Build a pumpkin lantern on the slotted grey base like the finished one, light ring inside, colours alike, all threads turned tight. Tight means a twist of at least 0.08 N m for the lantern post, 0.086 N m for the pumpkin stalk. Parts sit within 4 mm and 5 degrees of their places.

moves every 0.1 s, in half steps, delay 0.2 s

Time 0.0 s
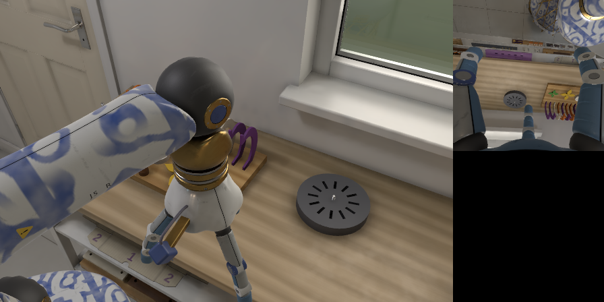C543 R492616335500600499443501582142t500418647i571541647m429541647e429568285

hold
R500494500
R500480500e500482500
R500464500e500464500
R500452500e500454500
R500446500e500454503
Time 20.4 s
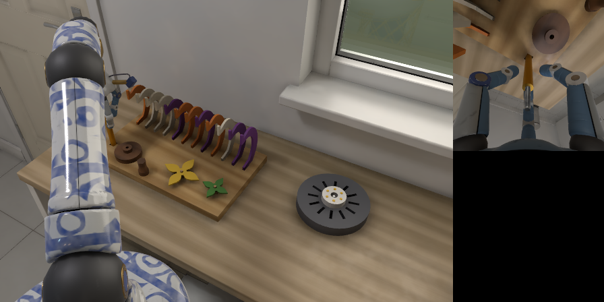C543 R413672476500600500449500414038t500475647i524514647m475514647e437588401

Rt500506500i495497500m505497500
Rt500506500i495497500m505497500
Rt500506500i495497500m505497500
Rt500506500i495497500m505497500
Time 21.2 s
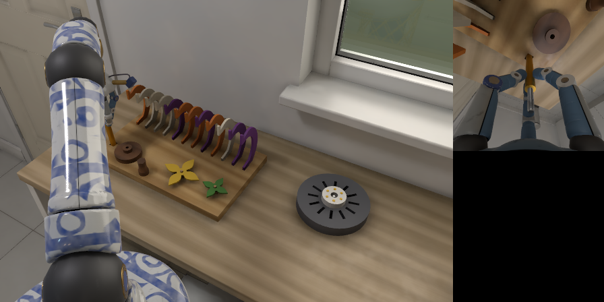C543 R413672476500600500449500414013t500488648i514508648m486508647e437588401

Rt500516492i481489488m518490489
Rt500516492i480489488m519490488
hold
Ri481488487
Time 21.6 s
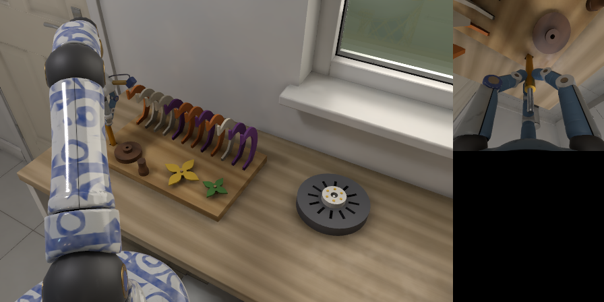C543 R413672476500600500449500414010t500490646i512507647m487507647e437588401

Rm519490488
R499496498t500510495i486491492m514493492
hold
hold
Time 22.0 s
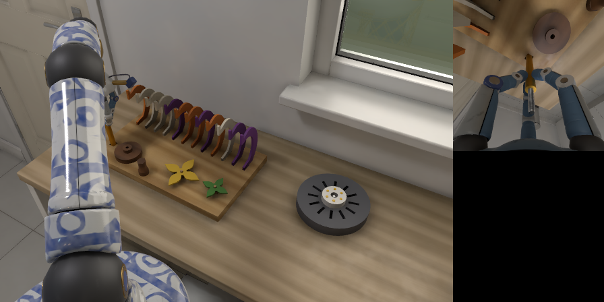C543 R413672476500600500449500414010t500490646i512507647m487507646e437588401

hold
R500474500
R502446499
R502410499
R501386498
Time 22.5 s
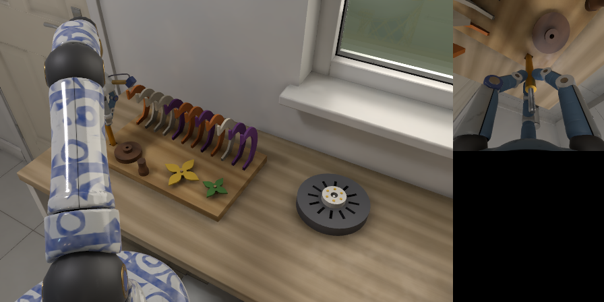C543 R413670476500600500449500414010t500490646i512507647m487507647e437587400

R503372497500502500500t500512494i484490490m516492491
R514376492t500513493i482489488m518491489
R543392483500506500500t500515492i480488487m519490488
R575418472500510500500
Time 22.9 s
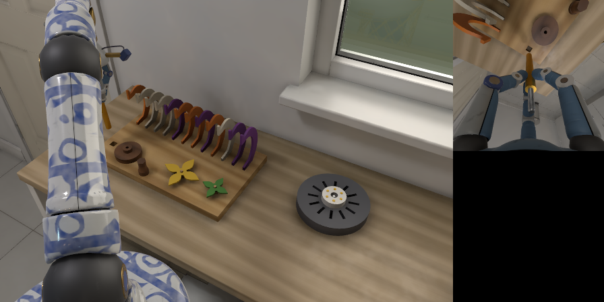C543 R413649476500600500449500414010t500490646i512507647m487507646e437582398

R600446463498512501500
R613470457498514501500t500514492e550438450
R618490456498514501500e547442447
R620498453500514500500
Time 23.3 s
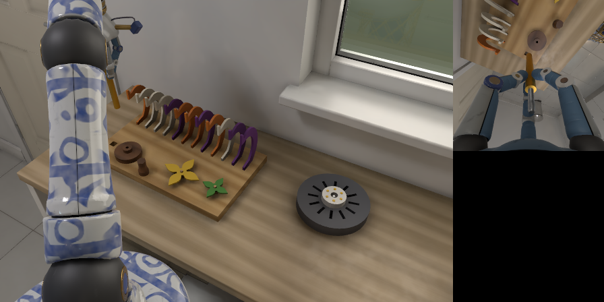C543 R427631471499600501444500417010t500490646i512507647m487507646e444572391

R624502454499516498500
R622502454498516499500
R622502454498514501500
R624502452500514500500
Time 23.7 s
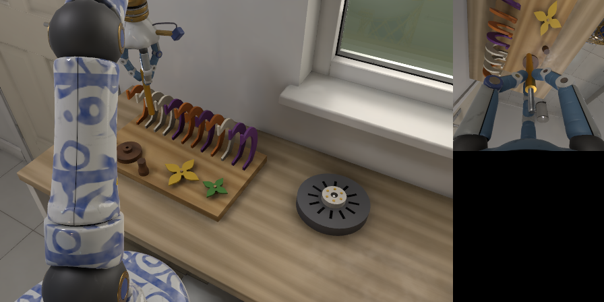C543 R451630462499600501435500424010t500490646i512507647m487507646e454561380

R624502452499516498500
R622502452499516498500
R622502454498516501500
R622502454498514501500
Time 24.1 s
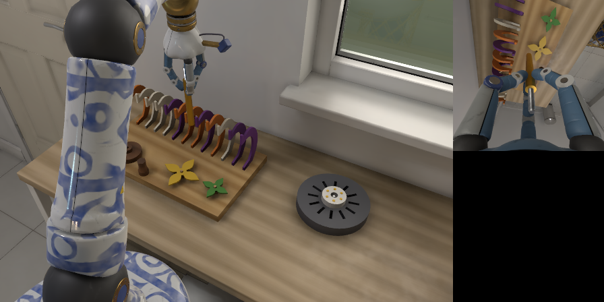C543 R474631453499600501428499430010t500490646i512507647m487507646e463557373

R622502454500514500500m520491488
R624502452499516498500
R622502452499516498500
R620502455500514500500e540518501
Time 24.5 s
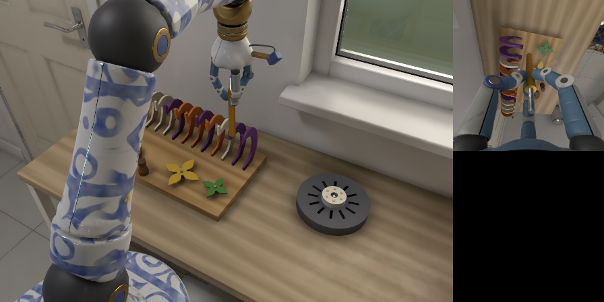C543 R502632443498600500420499439010t500490646i512507647m487507646e471557369

R622502453500514500500
R620502453499514498500
R618506454499516498500
R614514457500514500500
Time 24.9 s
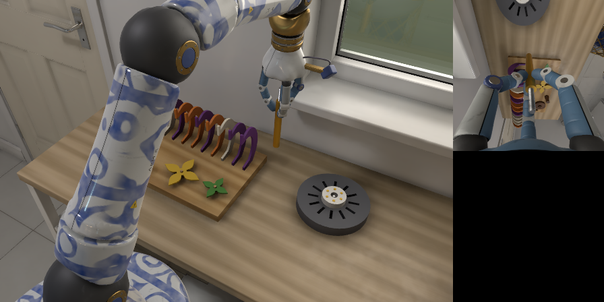C543 R528633434498600500414498449010t500490646i512507647m488507646e480560369

R602540462500512500500
R581564470499510498500
R553584481499508498500
R530590487
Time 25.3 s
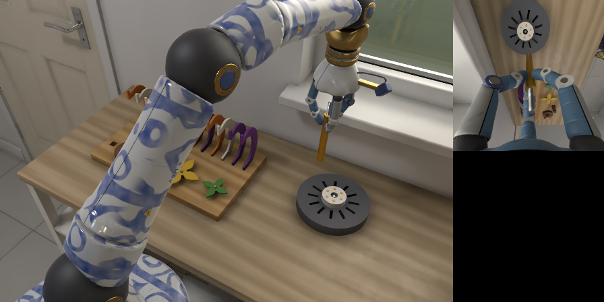C543 R549635426497600501410498457010t500490646i512507647m488507646e493568369

R511580495
R502560499
R500530500
R500508500
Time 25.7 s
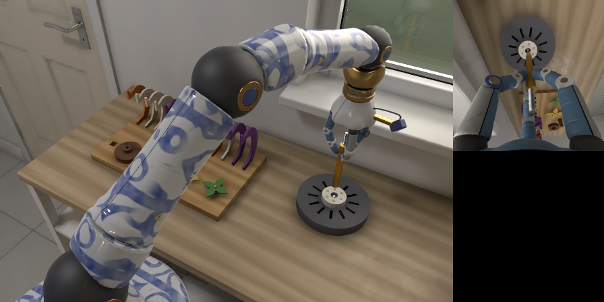C543 R560655422497600500408498461010t500490646i512507647m488507646e500574371

hold
hold
hold
R502506499
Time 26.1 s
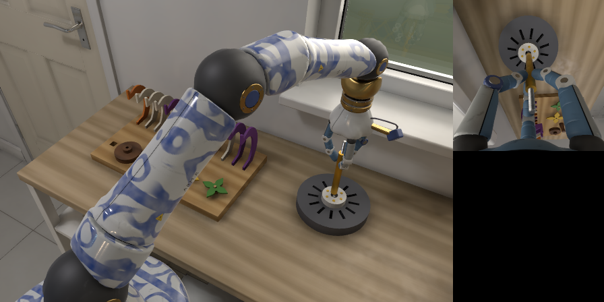C543 R560659422498600500408498461010t500490646i512507647m488507646e500575371

R504510499
R502508499
R500502500
hold
R500498500
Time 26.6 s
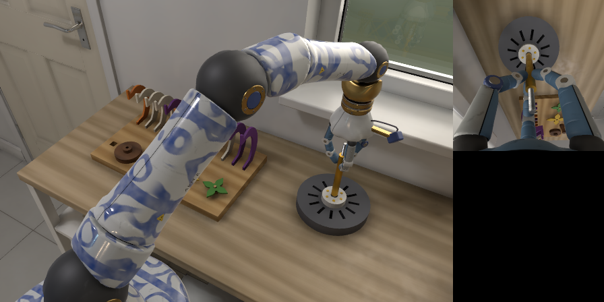C543 R560661422498600500408498461010t500490646i512507647m488507646e501576371

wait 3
R500500500
R500502500
R499502498
R499502498
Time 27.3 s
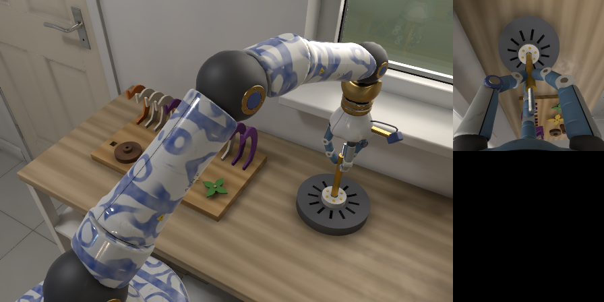C543 R560661422498600500408498461010t500490646i512507647m488507646e501576372

hold
R500500500
R500500500
R500502500
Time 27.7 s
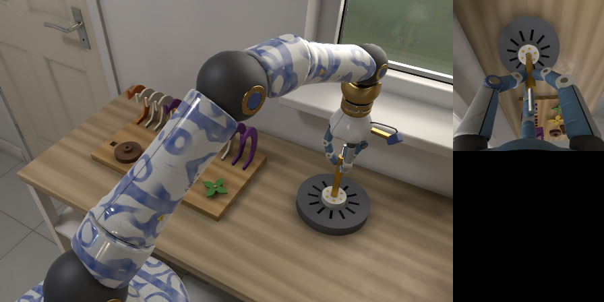C543 R560662422498600500408498461010t500490646i512507647m488507646e501576372

R500502500t500513493
R500504500
R500506500
R500508500
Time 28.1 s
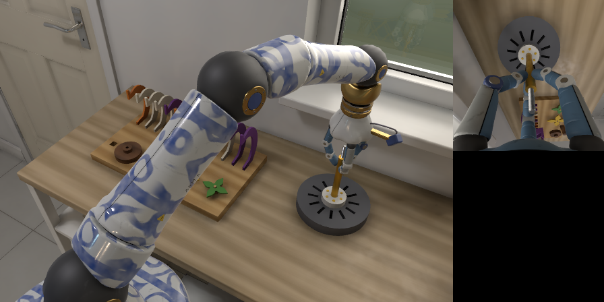C543 R560662422498600500408498461010t500490646i512507647m488507646e501576372

R500508500
R498508499
hold
R498496499
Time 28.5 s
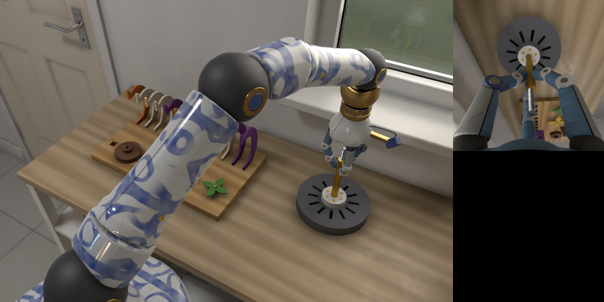C543 R560664422498600500408498461010t500490646i512507647m488507646e501577372

Ri480490488m521493488
hold
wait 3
R497498497500516500500i481490488m520492488
R497498497500558500500
